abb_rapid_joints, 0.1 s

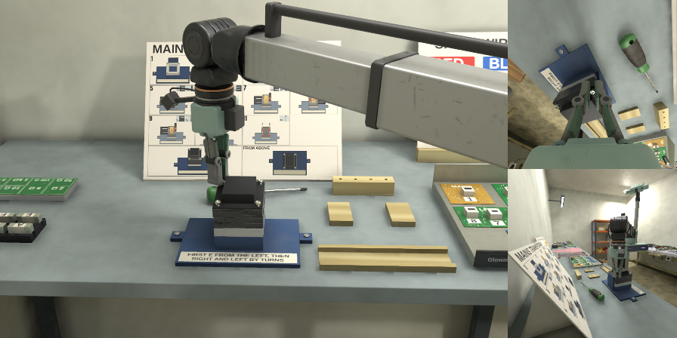R joints 42 92 198 198 0 -92 -18, 684 -576 104, 0 0 -100, -42 -91 0, 8. Torso joints 608. Base. Camera 566 285 505, 6 -91 -41, -100 -6 -2
MoveAbsJ [42.3,92.2,198.5,198.5,0.1,-92.1,-17.7], vmax, fine, tool0;
g_MoveTo 7.6;
Set_torso [608.1];
Set_base [0.0,0.0,0.0];

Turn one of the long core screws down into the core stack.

MoveAbsJ [42.7,92.2,198.3,198.3,0.0,-92.1,20.5], vmax, fine, tool0;
g_MoveTo 0.0;
Set_base [0.1,0.0,0.0];
